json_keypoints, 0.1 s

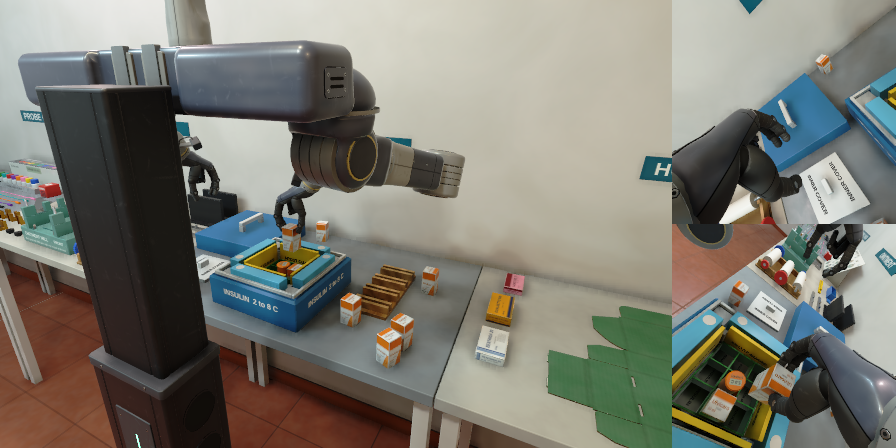R 416 108 184, 0 1 -100, 3 100 1, 33, tips 15 22 124, 24 71 125, 6 71 125, -10 43 56, -22 42 51. L 383 390 252, 0 0 -100, -100 0 0, 48, tips 15 -15 124, 23 -78 125, 6 -78 125, -10 -40 66, -21 -39 60. Base. Camera -421 -477 589, 82 44 -36, 47 -88 0
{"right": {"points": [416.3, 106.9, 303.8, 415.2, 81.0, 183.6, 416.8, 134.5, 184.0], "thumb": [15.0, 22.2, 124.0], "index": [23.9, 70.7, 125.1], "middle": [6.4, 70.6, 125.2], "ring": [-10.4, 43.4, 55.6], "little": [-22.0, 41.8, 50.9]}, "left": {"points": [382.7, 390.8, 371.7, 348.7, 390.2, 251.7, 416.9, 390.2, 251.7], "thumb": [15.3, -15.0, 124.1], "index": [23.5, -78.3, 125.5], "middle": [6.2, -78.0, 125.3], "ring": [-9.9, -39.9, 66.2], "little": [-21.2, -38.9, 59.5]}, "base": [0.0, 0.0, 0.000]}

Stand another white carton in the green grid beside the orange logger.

{"right": {"points": [423.5, 98.8, 289.9, 418.1, 85.9, 169.2, 419.4, 124.4, 171.2], "thumb": [15.8, 32.4, 122.2], "index": [23.4, 66.1, 124.1], "middle": [6.2, 66.0, 123.9], "ring": [-10.6, 43.7, 55.4], "little": [-21.6, 41.8, 50.9]}, "left": {"points": [382.7, 391.0, 371.7, 348.6, 390.3, 251.7, 416.9, 390.4, 251.7], "thumb": [15.2, -14.4, 124.3], "index": [23.4, -78.5, 125.5], "middle": [7.0, -78.3, 125.4], "ring": [-9.9, -39.9, 66.7], "little": [-20.5, -38.9, 59.5]}, "base": [0.0, 0.1, 0.000]}
